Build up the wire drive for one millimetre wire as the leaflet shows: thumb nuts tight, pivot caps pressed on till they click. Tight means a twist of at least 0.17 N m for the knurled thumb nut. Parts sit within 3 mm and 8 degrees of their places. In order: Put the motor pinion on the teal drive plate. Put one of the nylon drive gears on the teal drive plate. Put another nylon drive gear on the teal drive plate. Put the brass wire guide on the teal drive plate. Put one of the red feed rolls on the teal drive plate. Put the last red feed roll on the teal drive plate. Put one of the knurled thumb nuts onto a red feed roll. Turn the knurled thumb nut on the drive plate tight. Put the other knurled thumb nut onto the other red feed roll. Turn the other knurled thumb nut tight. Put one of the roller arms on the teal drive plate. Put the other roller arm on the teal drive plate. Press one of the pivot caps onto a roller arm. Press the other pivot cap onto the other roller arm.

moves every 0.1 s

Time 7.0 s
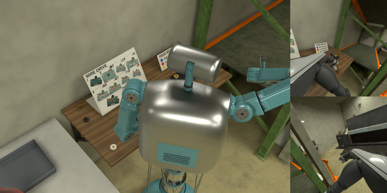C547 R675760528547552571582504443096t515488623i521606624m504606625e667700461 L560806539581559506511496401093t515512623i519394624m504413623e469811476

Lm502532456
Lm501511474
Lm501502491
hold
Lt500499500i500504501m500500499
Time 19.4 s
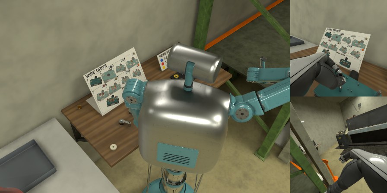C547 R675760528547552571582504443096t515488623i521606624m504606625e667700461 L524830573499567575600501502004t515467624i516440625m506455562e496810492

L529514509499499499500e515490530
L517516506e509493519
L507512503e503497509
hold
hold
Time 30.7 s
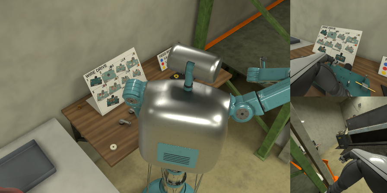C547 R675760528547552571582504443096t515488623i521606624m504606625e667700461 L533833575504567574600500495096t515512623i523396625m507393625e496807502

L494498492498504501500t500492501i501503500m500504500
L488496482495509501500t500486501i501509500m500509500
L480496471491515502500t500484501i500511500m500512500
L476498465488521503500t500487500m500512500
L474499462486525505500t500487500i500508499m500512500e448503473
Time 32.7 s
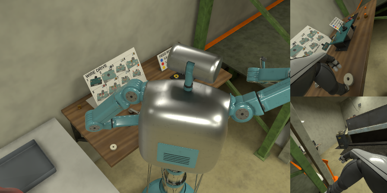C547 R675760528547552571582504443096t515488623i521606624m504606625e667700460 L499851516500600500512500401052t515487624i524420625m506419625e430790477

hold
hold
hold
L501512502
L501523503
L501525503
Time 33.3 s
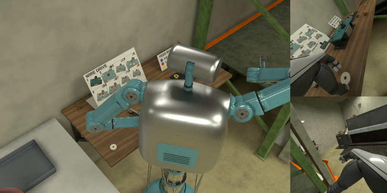C547 R675760528547552571582504443096t515488623i521606624m504606625e667700461 L499857516500600500512500401052t515487624i524420625m506419625e432792477

L500520502
L500512501
L500505500
Le501500503
L500500499500500501500
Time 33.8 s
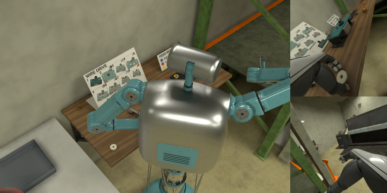C547 R675760528547552571582504443096t515488623i521606624m504606625e667700461 L499861517500600500512500401052t515487624i524420625m506419625e433793477

hold
L500500500
L500501500
L500503500
L500504500
L500504500
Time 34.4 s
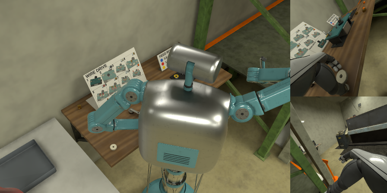C547 R675760528547552571582504443096t515488623i521606624m504606625e667700461 L499862517499600500512500401052t515487624i523420625m506419625e433793477

L500500500
hold
hold
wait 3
L499500499t500496500i500503500m500503500
Lt500495500i500505500m500505500
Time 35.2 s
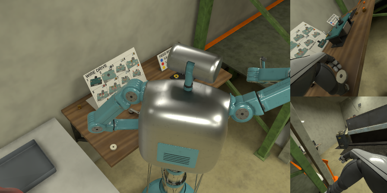C547 R675760528547552571582504443096t515488623i521606624m504606625e667700461 L499862516499600500512500401049t515485624i524421625m506421625e433793477

Lt500495500
Lt500496500i500505500m500505500
Lt500496500i500505500m500505500
Li500505500m500505500
Lt500496500i500505500m500505500
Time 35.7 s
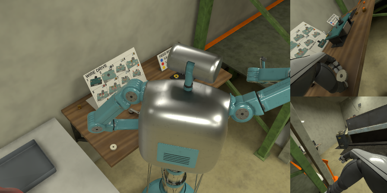C547 R675760528547552571582504443096t515488623i521606624m504606625e667700461 L499862516499600500512500401036t515480624i524429625m506428625e433793477

Lt500496500i500505500m500505500
Lt500501500i500505500m500499500
Lt500498500i500501500m500501500
Lt500493499i500502499m500502499
L500495499t501491499m500504499
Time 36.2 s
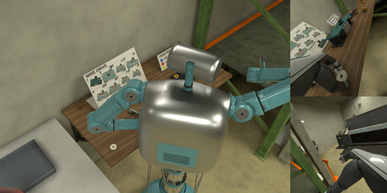C547 R675760528547552571582504443096t515488623i521606624m504606625e667700461 L499862516499600500512500401034t515479624i524431625m506430625e433793477

L500484500t501495499i500501499m500502499
L502472505500498499500t501495499i499502499
L507464513500496500500t500494499i499503500m500503499
L512462521500493500500t500493499
L516465529500491500500t500492499i500504500m500504499e523519516
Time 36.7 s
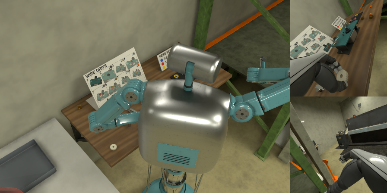C547 R675760528547552571582504443096t515488623i521606624m504606625e667700461 L502846522500600500519500402033t515478624i523430626m506430625e434794479

L519469534500490500500i500504499e532522521
L520472537500489500500t500491499i500505499m500505499e539523524
L521475539500489500500e544521527
L522480541500488501500e547518530
L524485543500488501500e549513531
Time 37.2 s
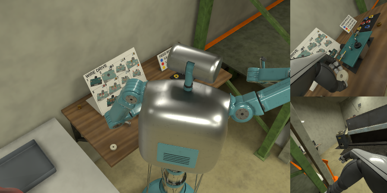C547 R675760528547552571582504443096t515488623i521606624m504606625e667700461 L511834541500600500537500407033t515478625i524431625m507430625e454805492

L524490544500487500500e547507530
L524494544501487500500t501490498i499505499e545502530
L524497544501488500500t501489498m500506499
L525499545501489500500
L524499545501489500500
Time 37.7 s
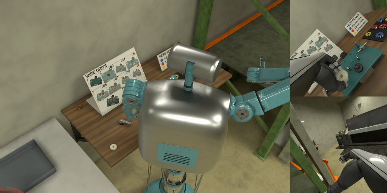C547 R675760528547552571582504443096t515488623i521606624m504606625e667700461 L525831566499600499558500419032t515478625i524431625m507430626e478806508

L523500543501491500500
L522502540501492499500
L518506533501494499500
L513509524
L507509514501499500500
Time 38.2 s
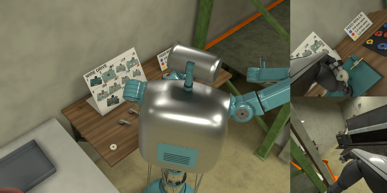C547 R675760528547552571582504443096t515488623i521606624m504606625e667700461 L534834584499600499567500425032t515478625i524431625m507430626e495799519

L502505506
hold
hold
hold
L501501500
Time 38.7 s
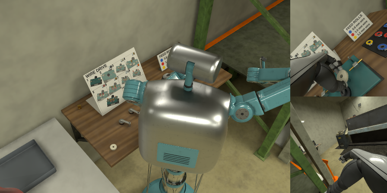C547 R675760528547552571582504443096t515488623i521606624m504606625e667700461 L534834584499600500567500426032t515478625i524431625m507430626e496799519

hold
L501502500e498499502
L500504500t502489498m499506498
L500506500
L500506500
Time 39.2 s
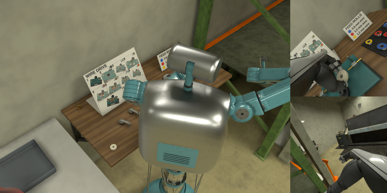C547 R675760528547552571582504443096t515488623i521606624m504606625e667700461 L534836585499600500567500426032t516478625i524431625m506431626e495799520

L500505500
L500505500
L500506500
L500506500
L500505500
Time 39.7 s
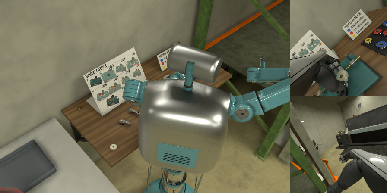C547 R675760528547552571582504443096t515488623i521606624m504606625e667700461 L534839585499600500567500426032t516478625i524431625m506431626e495799519

L500505500
L500505500
L500506500
L501506500
L500506500
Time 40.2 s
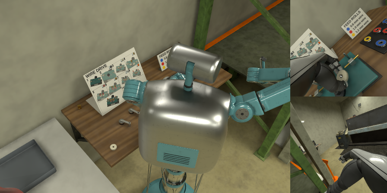C547 R675760528547552571582504443096t515488623i521606624m504606625e667700461 L535842584499600500567500426032t516478625i524431625m506431625e495799518

L500505500
L500505501t500489498
L500505500
L500506500
L500505500
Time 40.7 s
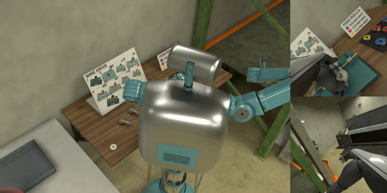C547 R675760528547552571582504443096t515488623i521606624m504606625e667700461 L535845585500600500567500426032t515478625i524431625m506431625e496800518

hold
L500500500
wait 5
Lt500494499i500503499m500503499
Lt500499500i500501500m500501500
Lt500501500i500499500m500499500
Lt500502500i500498500m500498500
Lt500502500i500497500m500498500
Lt500503500i500497500m500497500
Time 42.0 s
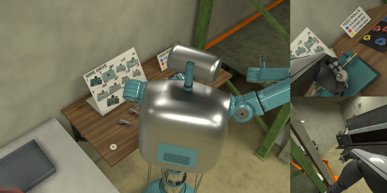C547 R675760528547552571582504443096t515488623i521606624m504606625e667700461 L535845585500600500567500426037t515481625i524428626m506428626e496800518

Lt500505500i500494500m500494500
hold
hold
Lt500501500
Lt500499500
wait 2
L500488500t500503500i500497500m501497500
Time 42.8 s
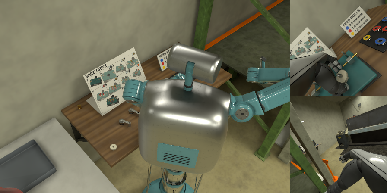C547 R675760528547552571582504443096t515488623i521606624m504606625e667700461 L535845584500600500567500426046t515484625i524423626m506423626e496800518

L498475499
L490468494500503500500t500502500
L480471486500508500500
L468481478500513500500
L459492473499516500500
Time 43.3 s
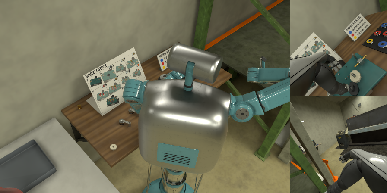C547 R675760528547552571582504443096t515488623i521606624m504606625e667700461 L527832579500600501559501419051t515487625i524420626m507420626e485802516

L457499471499517500500e438507478
L459500472499518500500
L461501474499519500500
L462502475500519500500
L464503476500519500500
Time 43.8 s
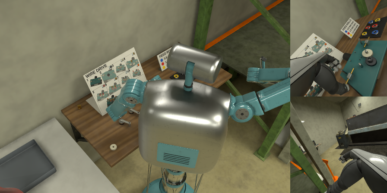C547 R675760528547552571582504443096t515488623i521606624m504606625e667700460 L506831565500600500529500404051t515487625i524420626m507420626e453802502

L465505477500519500500
L465506477499518500500
L465508477499518500500e443455479
L465509477500518500500e447445483
L465511476500519500500
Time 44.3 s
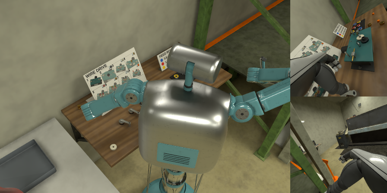C547 R675760528547552571582504443096t515488623i521606624m504606625e667700460 L490834553500600500499500400051t515487625i524420626m507420626e424782489

L464512476500519500500
L463513476500518500500
L463514476500517500500e482424525
L464515475500516500500e496426546
L464515472499515500500e505441546
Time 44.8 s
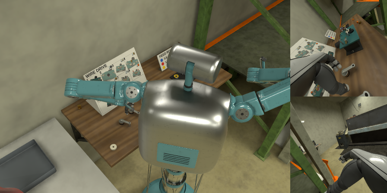C547 R675760528547552571582504443096t515488623i521606624m504606625e667700461 L469842539500600502464501407052t515487625i524420626m507420626e411744497

L461515469498512500500
L461512464499508500500
L465510458
L474506453
L482502450
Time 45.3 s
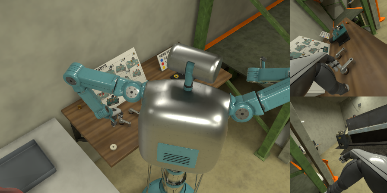C547 R675760528547552571582504443096t515488623i521606624m504606625e667700461 L452848518500600500453500412052t515487625i524420626m507420626e412734503

L489499448
L494497446
L496499447
L496502451
L497507462
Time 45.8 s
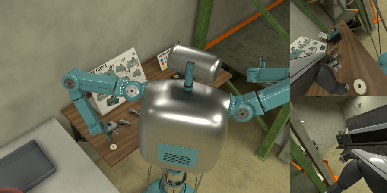C547 R675760528547552571582504443096t515488623i521606624m504606625e667700461 L448847491500600500453500412052t515487625i524420626m507420626e410738497

L498513474
L499512486
hold
hold
hold
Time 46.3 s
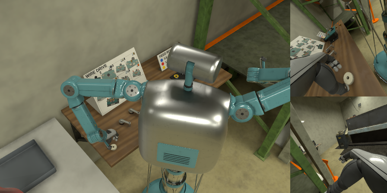C547 R675760528547552571582504443096t515488623i521606624m504606625e667700461 L448851484500600500453500412052t515487625i524420626m507420626e409743492

hold
L502512502
L504523503
L503525503
L502521501
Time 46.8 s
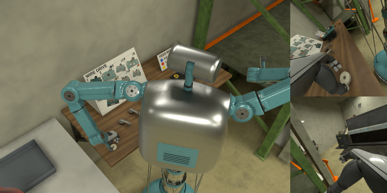C547 R675760528547552571582504443096t515488623i521606624m504606625e667700461 L449858485500600500453500412052t515487625i524420626m507420626e409748487

L501512501
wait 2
L500500500
hold
L500501500
L500502500
